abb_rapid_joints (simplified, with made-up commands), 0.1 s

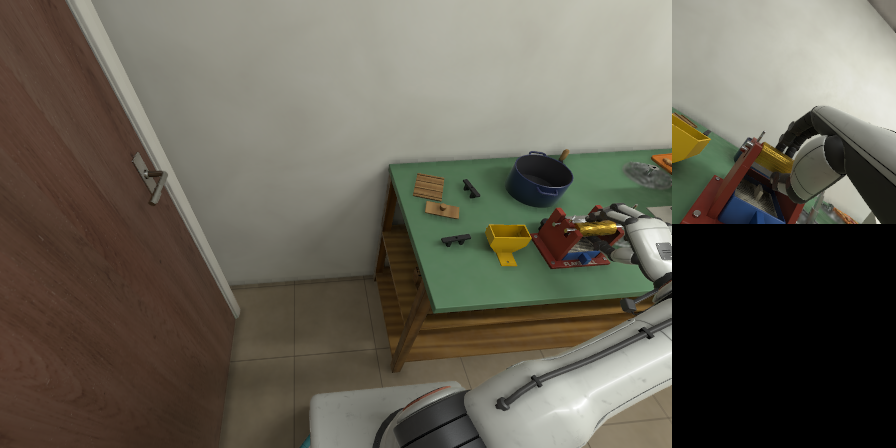R joints 74 59 77 75 95 -166, 517 -602 121, 81 -2 -59, 59 -2 81, 33, tips 20 38 176, 34 92 178, 9 93 177, -15 61 80, -31 59 72. Torso joints 502. Base. Head -5 48. Camera 19 146 767, 67 -6 -74, -9 -100 0
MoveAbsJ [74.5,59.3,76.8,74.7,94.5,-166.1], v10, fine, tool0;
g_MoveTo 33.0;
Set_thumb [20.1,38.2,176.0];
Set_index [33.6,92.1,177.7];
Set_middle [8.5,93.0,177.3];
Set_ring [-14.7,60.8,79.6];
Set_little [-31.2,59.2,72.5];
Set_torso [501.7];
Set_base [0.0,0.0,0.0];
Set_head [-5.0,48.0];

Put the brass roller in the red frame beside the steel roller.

MoveAbsJ [74.5,59.8,76.7,74.8,94.6,-166.4], v20, fine, tool0;
g_MoveTo 18.2;
Set_thumb [24.1,74.8,163.5];
Set_index [31.2,74.1,171.9];
Set_middle [7.8,77.7,171.3];
Set_ring [-14.7,60.9,79.5];
Set_little [-30.5,59.1,72.5];
Set_base [0.0,0.1,0.0];
